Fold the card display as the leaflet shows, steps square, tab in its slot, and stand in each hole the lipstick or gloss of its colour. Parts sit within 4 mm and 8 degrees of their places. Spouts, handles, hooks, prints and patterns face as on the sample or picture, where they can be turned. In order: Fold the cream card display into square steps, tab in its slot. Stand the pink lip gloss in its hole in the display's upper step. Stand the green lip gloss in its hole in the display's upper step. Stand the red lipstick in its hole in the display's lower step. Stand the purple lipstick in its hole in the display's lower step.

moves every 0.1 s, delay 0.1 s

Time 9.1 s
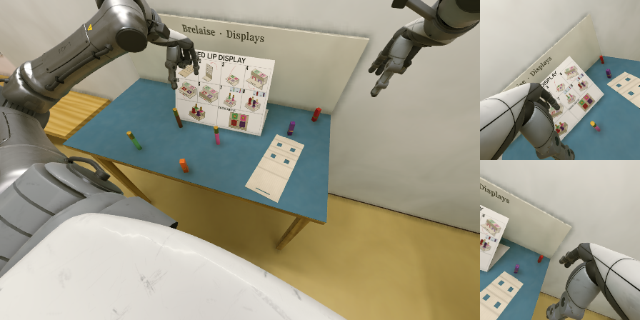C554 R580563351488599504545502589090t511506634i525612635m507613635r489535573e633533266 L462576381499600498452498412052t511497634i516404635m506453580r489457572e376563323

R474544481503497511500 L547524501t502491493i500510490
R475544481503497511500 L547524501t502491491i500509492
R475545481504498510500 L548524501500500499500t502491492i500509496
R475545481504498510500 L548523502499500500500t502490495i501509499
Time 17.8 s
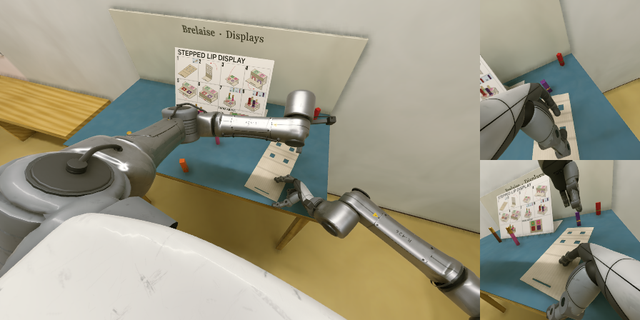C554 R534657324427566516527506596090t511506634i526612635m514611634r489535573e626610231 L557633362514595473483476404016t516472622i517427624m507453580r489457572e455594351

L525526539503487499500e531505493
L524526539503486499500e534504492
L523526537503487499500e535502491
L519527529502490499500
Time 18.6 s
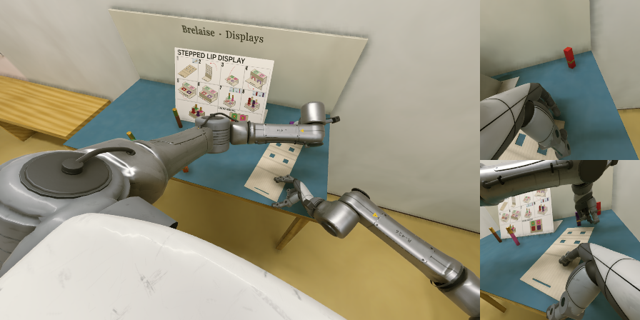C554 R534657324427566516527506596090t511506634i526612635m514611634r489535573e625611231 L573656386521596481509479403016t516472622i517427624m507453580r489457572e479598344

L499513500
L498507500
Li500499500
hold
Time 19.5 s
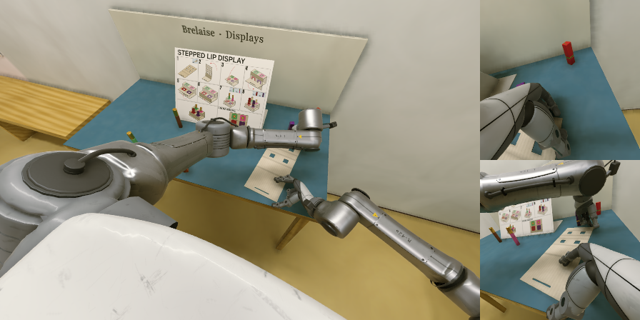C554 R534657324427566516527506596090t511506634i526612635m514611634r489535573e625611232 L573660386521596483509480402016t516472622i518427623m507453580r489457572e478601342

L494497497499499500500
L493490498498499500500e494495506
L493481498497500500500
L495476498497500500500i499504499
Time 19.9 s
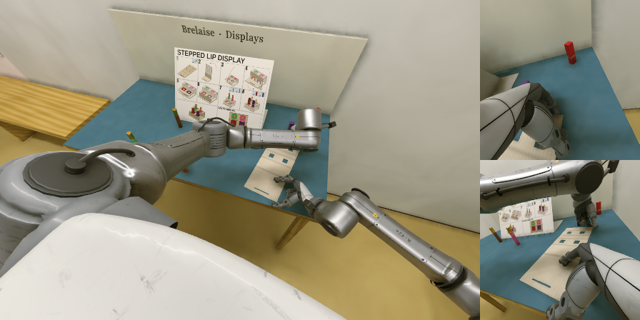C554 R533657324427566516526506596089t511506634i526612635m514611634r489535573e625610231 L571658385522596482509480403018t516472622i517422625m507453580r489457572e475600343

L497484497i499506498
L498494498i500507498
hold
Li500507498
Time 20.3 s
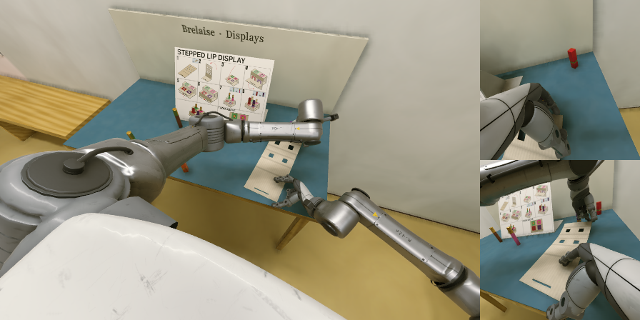C554 R533657324427566516526506596089t511506634i526612635m514611634r489535573e625610232 L570651384522595480509478403018t516472622i517422625m507453580r489457572e474598345

L498497498i501507498
L493481495498501500500i501508498
L488464491496504500500
L485455485494509500500i500507498e482482514
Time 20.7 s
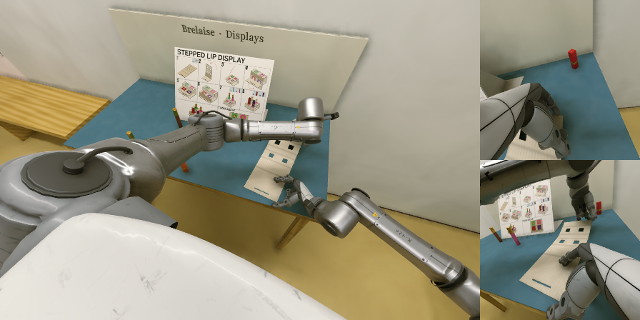C554 R533657324426566516526506596089t511506634i526612635m514611634r489535573e625610231 L568646383522595478508476403016t516472622i518427624m507453580r489457572e471596347

L484453480494514500500e479479515
L482455476495517501500i500502499
L481458472495518501500
L479463468494519501500i499499500
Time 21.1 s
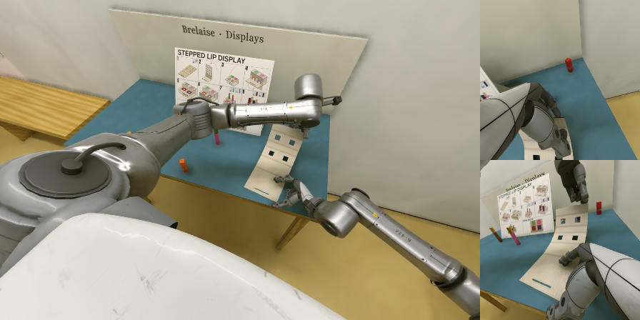C554 R533657324427566516526506596090t511506634i526612635m514611634r489535573e626610232 L563629375517594469491470405014t516472622i518430622m507453580r489457572e464590352

L477466464494519501500
L475472461494518502500i499498500
L475478458495517502500i499498501e482490505
L475485456496513502500
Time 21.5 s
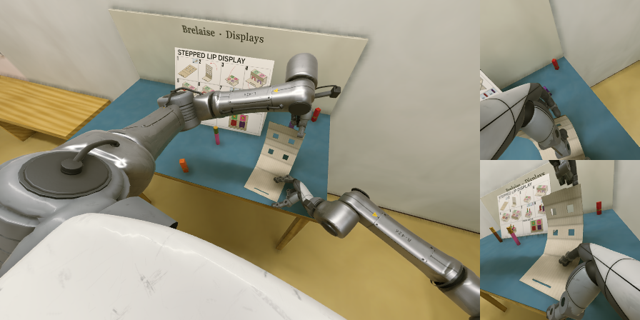C554 R534657324427566516526506596090t511506634i526612635m514611634r489535573e626610232 L553614359506591460466464413015t516472622i518429622m507453580r489457572e455585355

L475491454499507500500i499499501e481494502
L474502452506502497500e477497500
L475509454511500495500e479508496
L484508470507500496500
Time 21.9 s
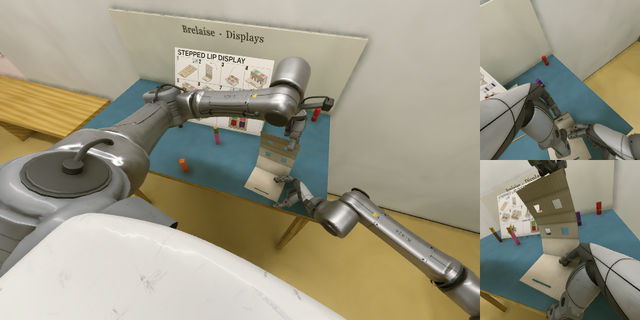C554 R534657324427566516526506596090t511506634i526612635m514611634r489535573e626610232 L540612337503593465456469416016t516472622i517427624m507453580r489457572e443585355

L495503490i499500500
hold
hold
hold
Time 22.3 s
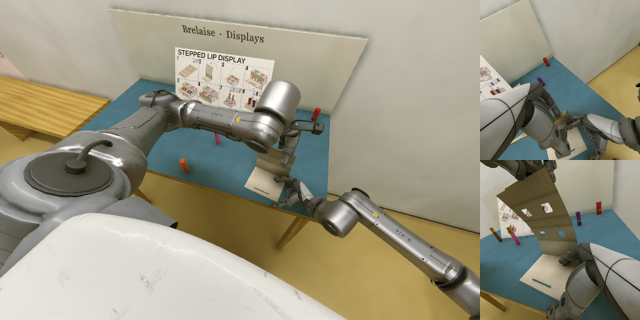C554 R534657324427566516526507596090t511506634i526612635m514611634r489535573e626610232 L538613332505595468455474415016t516472622i517426624m507453580r489457572e443586355

hold
L497500499504500498500t501497501i500501500
L496501500507500496500t501496501
L499502504508500495500t501495500
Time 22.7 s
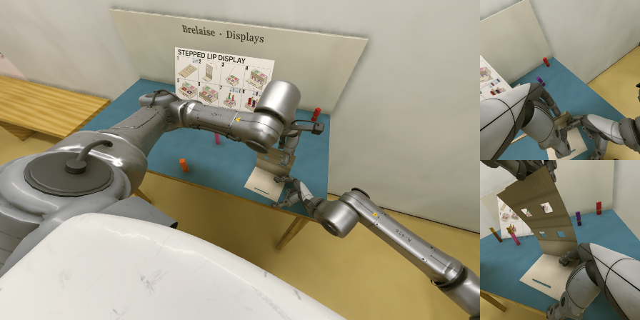C554 R534657324427566516526506596089t511506634i526612635m514611634r489535573e626610232 L538613332506595470455476414015t516471622i517426624m507453580r489457572e442586354

L504503509508500496500t501494500
L507502515508500496500t501494500
L509500519508500496500t501495500
L509500520507499496500t501495500
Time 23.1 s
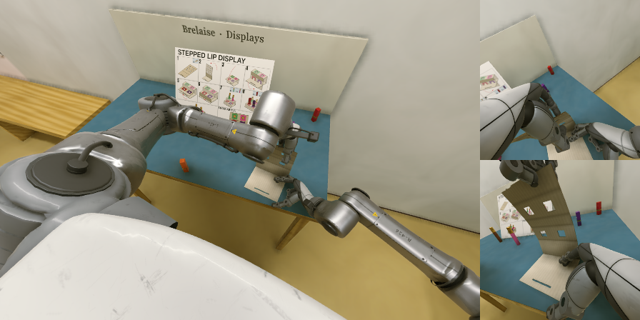C554 R534657324427566516526506596090t511506634i526612635m514611634r489535573e626610232 L539614336512598482453489412008t517464623i517427624m507453580r489457572e441588354

L509501518506500497500t501495500
L507501515505500497500t501495500
L506501513504500497500t501495500
L505502511t500498499i500503499
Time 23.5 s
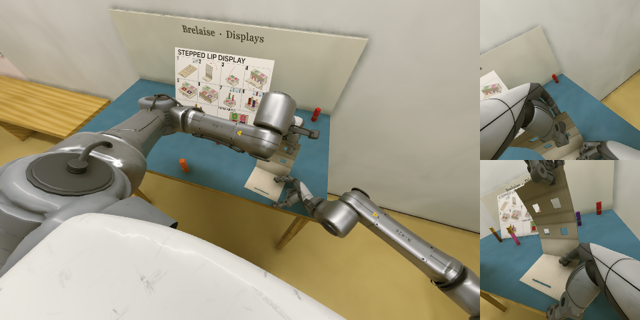C554 R534657324427566516526506596090t511506634i526612635m514611634r489535573e626610232 L544614345517598491453500412002t518458623i517427624m507453580r489457572e441588353

L504502509502500499500t501493497i502509497m500500498r500500498
Lt501488494i502515494m500500497r500500497
Lt502485493i503516493m500500497r500500497
L499500500t501490496i502510497m500500497r500500497
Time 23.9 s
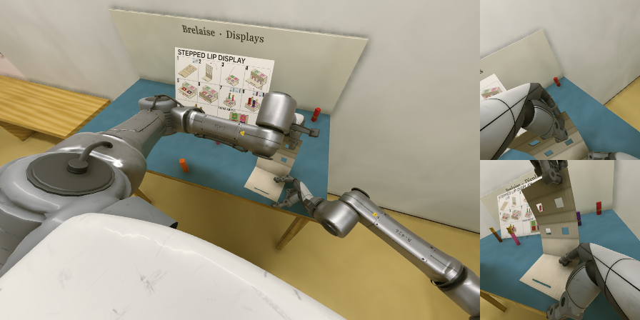C554 R534657324427566516526506596089t511506634i526612635m514611634r489535573e626610232 L546614348518598494453503412000t520451620i519435621m507453578r489457570e441588353

Lt500493498i501507498m500500497r500500497
Lt500493498m500500497r500500497
Lt500492497i501508497m500500497r500499497
L503505507501500499500t501491496i502509496m500500497r500499497e499499500
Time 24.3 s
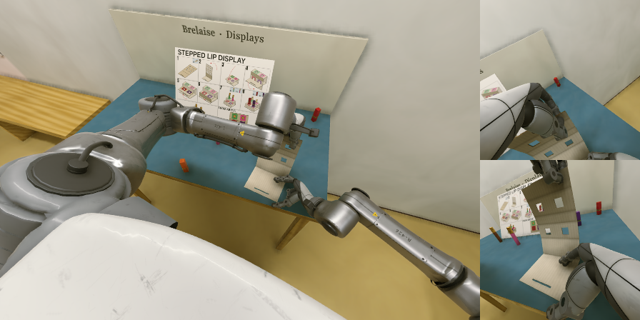C554 R534657324427566516526506596090t511506634i526612635m514611634r489535573e626610232 L546614349519598494453503412000t520450620i519436622m507453574r489457566e441588353

L509513521504500498500t501489495i502511495m500500497r500499497e499502499
L514518530506500497500t501489494i502512494m500500497r500499497e500507497
L515521533506500496500t501487494i502514494m500499497e501509496
L515524534507500495500t501487494r500499498
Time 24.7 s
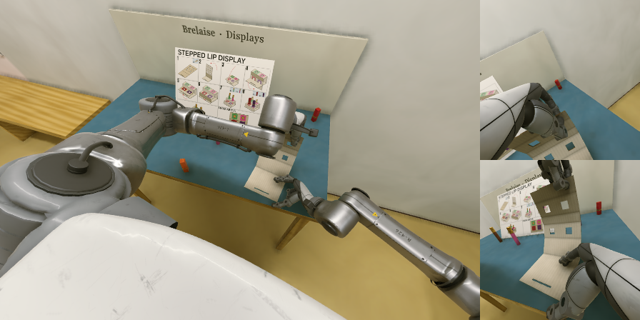C554 R534657324427566516526506596090t511506634i526612635m514611634r489535573e626610232 L549618356521598498453509412000t520449620i519436622m507453570r489455562e441589353

L516529535510500494500t501487494m500499499r500498499
L516536534512500494500t501487493m500499499
L515542531512499494500t501487493e506527484
L512547526512499493500t501486493e506530481
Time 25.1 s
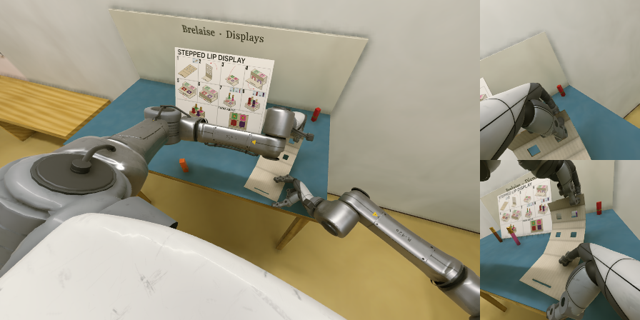C554 R534657324427566516526506596090t511506634i526612635m514611634r489535573e626610232 L557630371528595511454523414000t520450621i519436623m507452568r489453560e442596349

L510550520512500493500t501486493e505534477
L506550513511500494500t501487493e506534475
L503543507509500495500t501487493e505529476
L501531503506500496500t501487493e504521482
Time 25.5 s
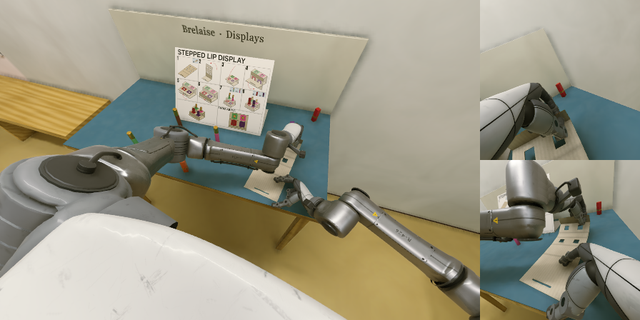C554 R534657324427566516526506596090t511506634i526612635m514611634r489535573e626610232 L562650381535590525457540419000t520449621i519436623m507451567r489453560e445609341

L499515500t501487493i503514493e502511491
Lt501487494
L499501499t501488494
Lt501488493
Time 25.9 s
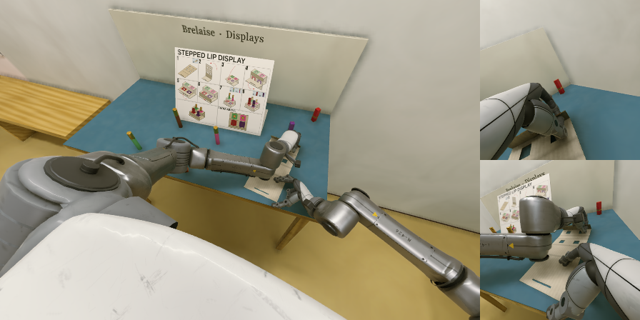C554 R533657324427566516526506596090t511506634i526612635m514611634r489535573e626610232 L563658382538588530459545421000t520448621i520436623m507451567r489453560e446614336

L499499500t501488493
Lt501488493
Lt501488493
Lt501488493
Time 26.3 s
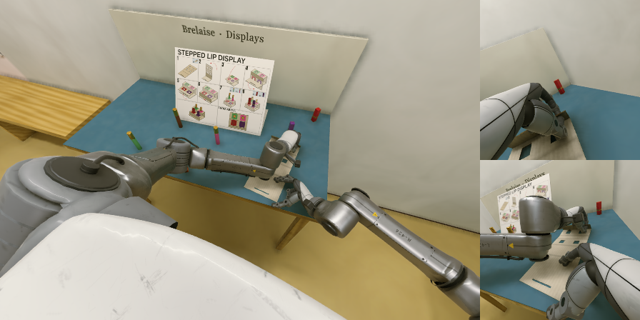C554 R534657324427566516526506596090t511506634i526612635m514611634r489535573e626610232 L563658382538587530459545421000t520448621i520436623m507451567r489453560e446614336

Lt501488493
Lt501488493
Lt501488493
Lt501488493
Lt501488493
Lt501494497i501508497
Lt500499500i500501500
Lt500501500i500499500
hold
Lt500501499i500500499
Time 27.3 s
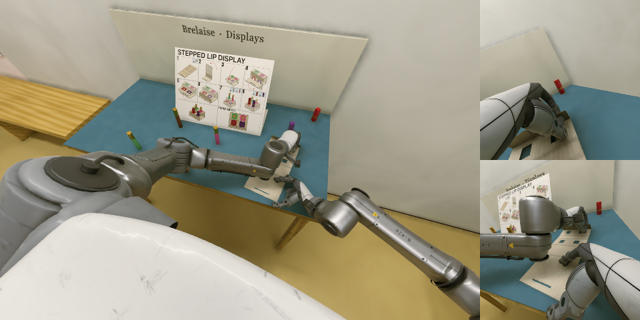C554 R534657324427566516526506596090t511506634i526612635m514611634r489535573e626610232 L563658382538587530459545421000t520449621i520433623m507451567r489453560e446614336

Lt500502500
Lt499506500i500497499m500500501
Lt498510501i499496499m500501506r500502505
Lt498512501i498496500r500501505
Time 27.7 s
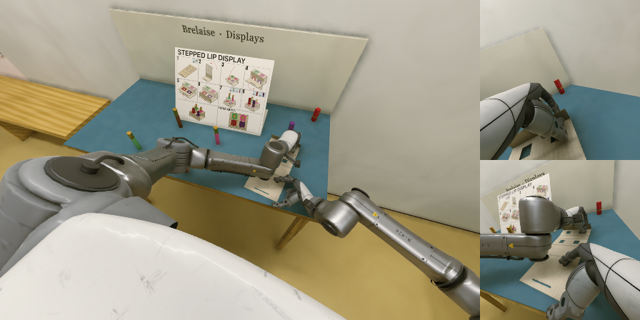C554 R534657324427566516526506596090t511506634i526612635m514611634r489535573e626610232 L563658382538587530459545421000t519453621i519429623m507451568r489453561e446614336

Lt498509501i498498500m500500506r500501506
L499500499496500502500t500501501m500501508r500502507
L499501496490500505500t501493499i501507498m500501505r500502504
L498502493486500508500t501485495i502515495m500500499r500501499
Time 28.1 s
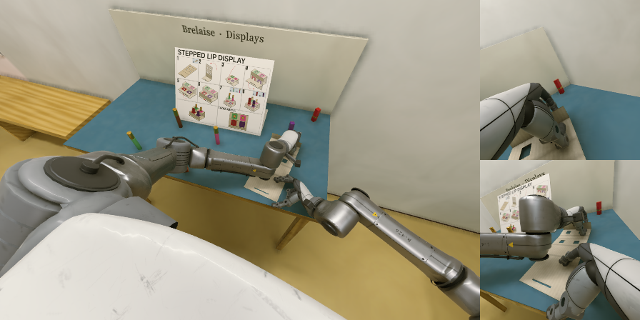C554 R534657324427566516526506596090t511506634i526612635m514611634r489535573e626610232 L563658382537589528458543420006t518461622i517425623m507453576r489455568e446613337

L497503492484500509500t502480491i504522491m500500496
L497503493483500509500t498511502i501506501m500500502r500500502e509479517
L497503494483500509500t497518505e510477518
L497489494485500508500t496520505i500508501m500500504
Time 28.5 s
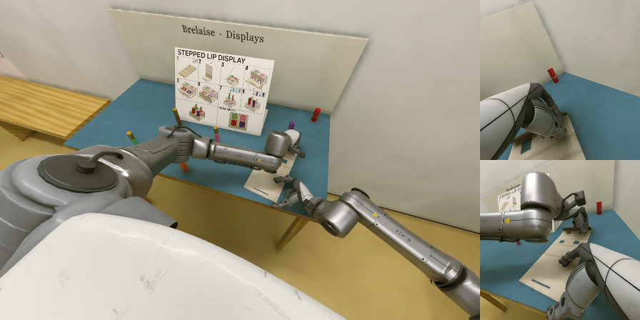C554 R533657324426566516526506596088t511506634i526612635m514609634r489535573e626610232 L561659378525597504454516412000t519455620i518428624m507453578r489456569e449604345

L497468494490500505500t499508501i501509499
L499451498493500504500t500501500i501506499
L501445503493500504500t500497499e506461521
L505449512492500505500i499499500
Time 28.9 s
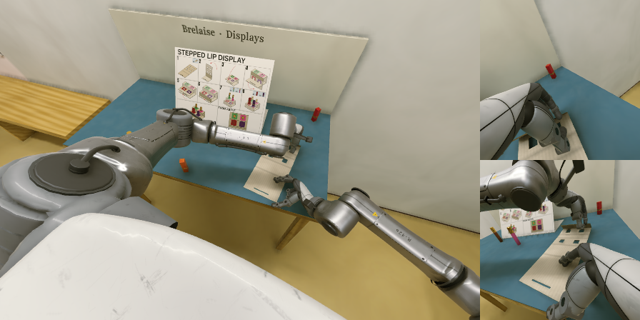C554 R533657324426566515526507596089t511506634i526612635m514610634r489535573e626610232 L560648376518598492454501411006t517468623i519436624m507453580r489456571e450595350

L511459522492501505500i499497500
L516473533492501504500
L521487542493500504500
L523503545494500503500
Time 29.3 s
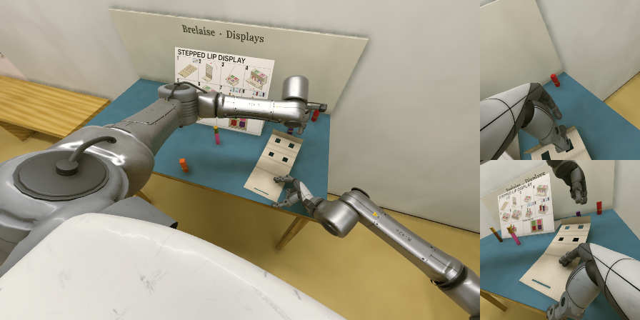C554 R533657324426566515526507596089t511506634i526612635m514610634r489535573e626610232 L566630386511597478453486413005t517465622i518434624m507453580r489456571e462578358

L523518544494500503500
L516520532496499502500
L507511515
hold
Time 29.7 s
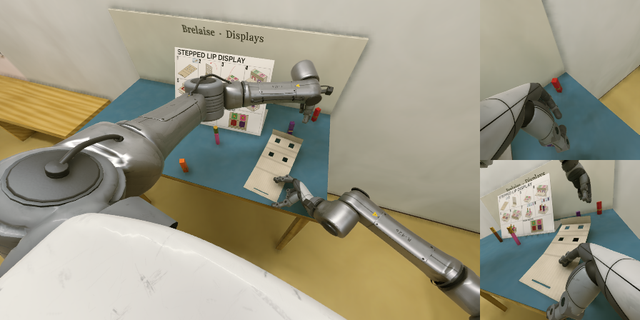C554 R533657324426566515526507596089t511506634i526612635m514609634r489535573e625610232 L573635401507595470454476414005t517465622i518434624m507453580r489456571e476576355

hold
L499500500501500500500
hold
hold
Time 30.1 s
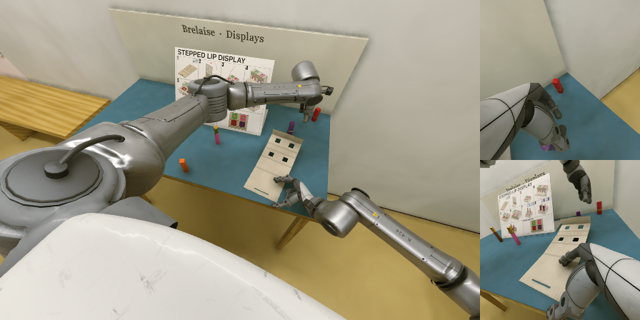C554 R533657324426566515526507596089t511506634i526612635m514610634r489535573e626610232 L574636402507595471455477414005t517465622i518434624m507453580r489456571e478576355

hold
hold
L499501500
hold
hold
